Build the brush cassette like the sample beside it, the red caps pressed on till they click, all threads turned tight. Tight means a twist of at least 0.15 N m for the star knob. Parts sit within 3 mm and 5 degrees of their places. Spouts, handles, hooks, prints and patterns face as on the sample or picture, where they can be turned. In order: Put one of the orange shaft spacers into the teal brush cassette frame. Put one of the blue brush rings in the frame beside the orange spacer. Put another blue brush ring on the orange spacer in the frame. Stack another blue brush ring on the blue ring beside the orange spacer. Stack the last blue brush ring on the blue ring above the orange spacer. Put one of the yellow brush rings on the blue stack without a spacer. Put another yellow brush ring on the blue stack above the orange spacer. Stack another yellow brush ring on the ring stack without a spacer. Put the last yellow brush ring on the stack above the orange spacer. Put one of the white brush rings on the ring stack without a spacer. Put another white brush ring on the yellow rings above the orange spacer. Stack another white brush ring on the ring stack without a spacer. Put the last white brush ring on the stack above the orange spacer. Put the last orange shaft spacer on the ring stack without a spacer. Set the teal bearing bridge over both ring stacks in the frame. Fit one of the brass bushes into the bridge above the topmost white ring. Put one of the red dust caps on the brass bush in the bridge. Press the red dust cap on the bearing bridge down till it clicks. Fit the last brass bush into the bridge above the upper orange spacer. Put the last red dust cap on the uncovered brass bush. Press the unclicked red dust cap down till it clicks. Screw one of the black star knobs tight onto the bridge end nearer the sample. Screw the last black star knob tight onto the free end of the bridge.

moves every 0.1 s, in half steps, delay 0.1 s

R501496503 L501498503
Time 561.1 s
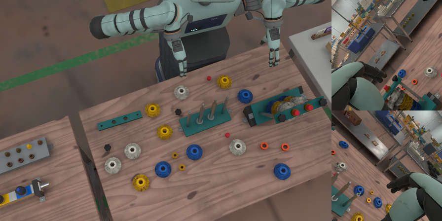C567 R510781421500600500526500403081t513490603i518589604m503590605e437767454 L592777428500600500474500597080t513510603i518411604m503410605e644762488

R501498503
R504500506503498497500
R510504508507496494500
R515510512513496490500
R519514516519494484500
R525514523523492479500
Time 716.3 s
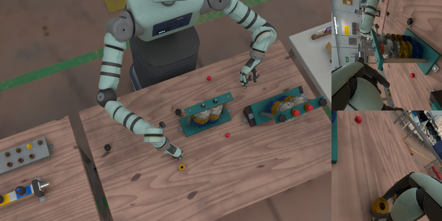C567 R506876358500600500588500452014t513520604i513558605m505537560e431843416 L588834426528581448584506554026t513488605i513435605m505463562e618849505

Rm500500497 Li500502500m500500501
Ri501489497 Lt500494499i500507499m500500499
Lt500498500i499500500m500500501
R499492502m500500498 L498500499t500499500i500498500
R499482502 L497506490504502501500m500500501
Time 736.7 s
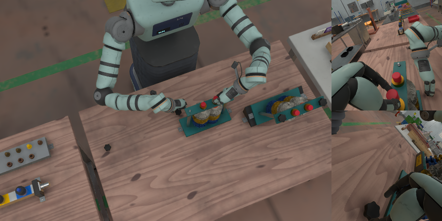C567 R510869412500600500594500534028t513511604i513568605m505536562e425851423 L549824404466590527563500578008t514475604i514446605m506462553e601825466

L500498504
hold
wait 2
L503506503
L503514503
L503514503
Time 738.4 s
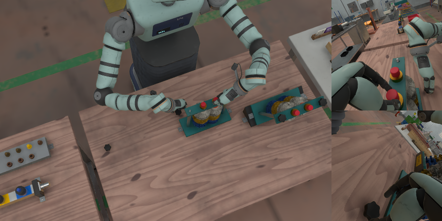C567 R511869412500600500594500534028t513511604i513568605m505536562e425851423 L550828404466590528563500578010t514476604i513445605m506462553e601828467

L500478504498500499500t500502500i500498500
L501480509491500490500t500506500i500495500m500500501
L504484512484500481500t500507500i500494500m500501504
L507488516483500478500m500500505
L507490516483500478500t499503500i499498500m500500505
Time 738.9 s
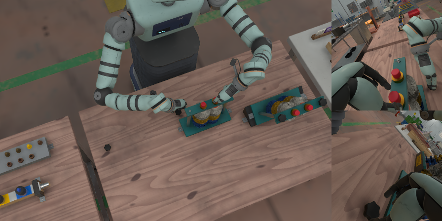C567 R510869412500600500594500534028t513511604i513568605m505536562e425851423 L551824406475595520563500578019t513482604i513439605m506463555e603825467

L507492516481500478500i499499500m500500505e505500504
L505494515481500478500
L505498515482500476500m500501503
L505498515483500478500
L503498510490500487500
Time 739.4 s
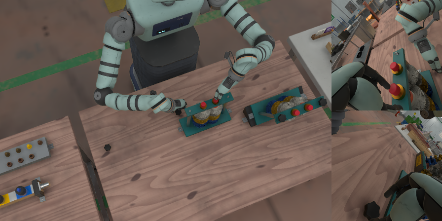C567 R510869412500600500594500534028t513511604i513568605m505536562e425851423 L553823409497600502563500578021t513484604i513438605m506463562e606824470

hold
hold
L501502503
L500506504
L499508504
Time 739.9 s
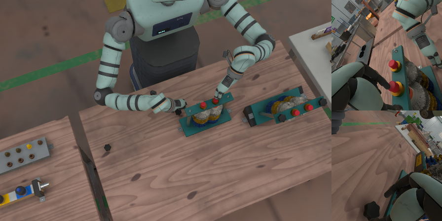C567 R511869412500600500594500534028t513511604i513568605m505536562e425851423 L554824409500600500563500578021t513484604i513438605m506464562e607824470

L499512502
R499498502 L499518502
L500524500
L502524501i501500501
hold
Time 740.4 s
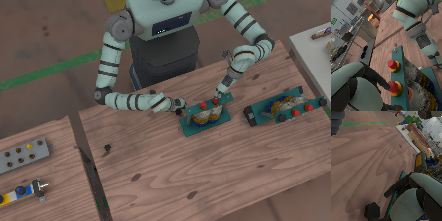C567 R510869412500600500594500534028t513511604i513568605m505536562e425851423 L553825409499600498562502578021t513484604i512438604m506464562e607826471

L500522500i502500501
hold
R500500500
R500510500500504500500 Li502499502
R500522500500506500500
R500528500498506499500
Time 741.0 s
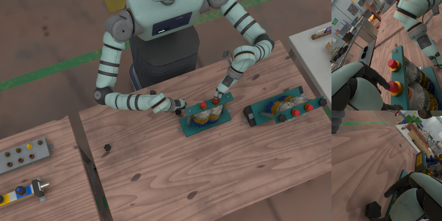C567 R510871412500600500594500533028t513511604i513568605m505536562e425852424 L554825409498600497562503578021t513484604i512438605m506464562e607827471

R500528500498506499500
R502514501500504500500
hold
R501498498 Li502498501
hold
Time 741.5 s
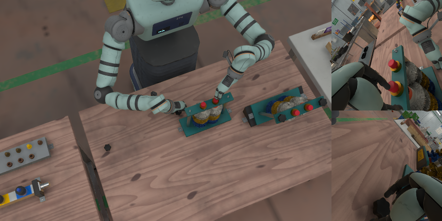C567 R511876412500600500596500529028t513511604i513568605m505536562e425856426 L554825409498600497562503578021t513484604i512438605m506464562e607827471

Rt500503500i500497500
Rt500508500i500492500
Rt500512500i500488500
Rt500511500i500488500
Rt500501500i500498500
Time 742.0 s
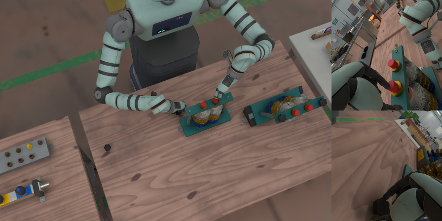C567 R511876412500600500596500529018t513518604i513560605m505536562e425856426 L554825409498600497562503578021t513484604i512437605m506464562e607827471

Rt501504499i501495499m500500499
Rt501509498i502491497m500500497 Li503498501
hold
R500496500t501511497i501489497m500500497 L497520501
R500484500m500500497 L497510501
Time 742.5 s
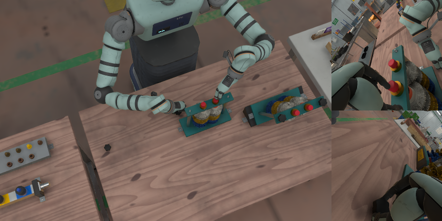C567 R511876412500600500596500529014t513520604i514557605m505536560e425856426 L554825409498600497562503578021t513484604i513437605m506464562e607827471

R503468503500502500500 L499496502i502499501
R515446510500506500500m500500497e515478478 L504476506505500498500e500478494
R531426521500510500500e529468470 L515458512503496497500i500499500e507470498
R542414529500514500500 L543462527501486498500i498501499e528472522
R550410530500516500500t500511498m500500498 L572474541500478500500e548484549
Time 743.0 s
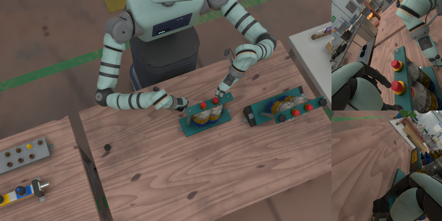C567 R514866413500600500597500525013t513521604i513557605m505536556e428850421 L555821410500600500561500579022t513484604i515436606m506464562e608822471

R558412527501520498500 L589482547500476500500e553490562
R560414521501522498500 L593486547500474500500e551490567
R563418516500524500500m500501499 L592488544502472501500e547490572
R566418513500526500500 L593488543503470499500e541488572
R567420509501528498500 L595488543501468498500e534490571
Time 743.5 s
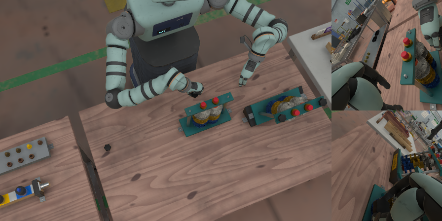C567 R530842420500600500600500506013t513521604i513557605m505537553e444833411 L579816422499600499541501591021t513484604i513437605m506464562e622818489

R572426502501528498500 L594490541500468500500e529492569
R580438488501532498500 L589490537500470500500e522492564
R583456474499534497500 L580492531501474498500e516492553
R575480461499532497500 L558494522501480498500e510494536
R563500454498530499500 L533496515503486499500e504498517
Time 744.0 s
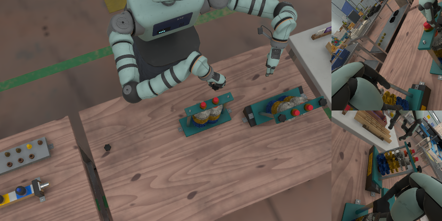C567 R552824418500600500597500477014t513521604i513557605m505537553e465814409 L604813432500600499513501599021t513484604i513437605m506464562e630815508

R542510463498522499500 L512496507e500500504
R523510479499514497500 Le500502500
R508506490
hold
hold
